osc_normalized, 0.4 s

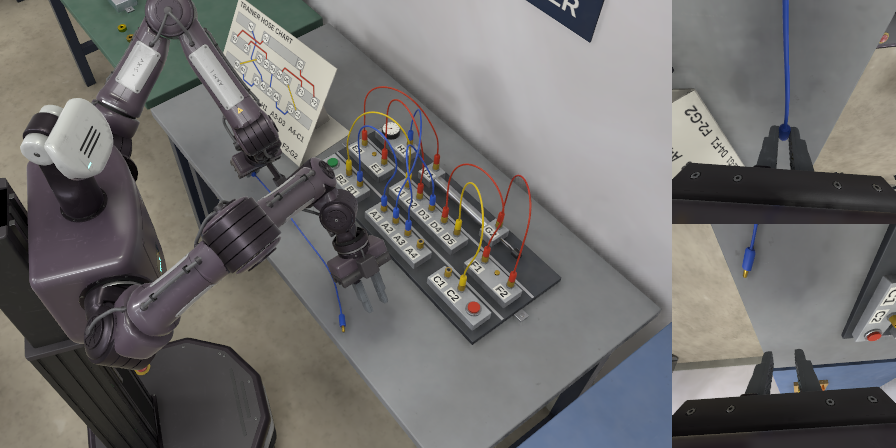R 525 -185 138, 18 -52 -83, 95 32 0, 26. L 367 301 56, -15 43 -89, -95 -31 1, 12. Base. Camera 302 -838 1333, 14 58 -80, 96 -28 -4

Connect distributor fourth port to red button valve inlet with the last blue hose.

[0.005, 0.120, -0.009, -0.068, -0.019, 0.022, 0.52, -0.050, 0.131, -0.178, 0.090, 0.030, -0.002, 1.00, 0.000, 0.000, 0.000]
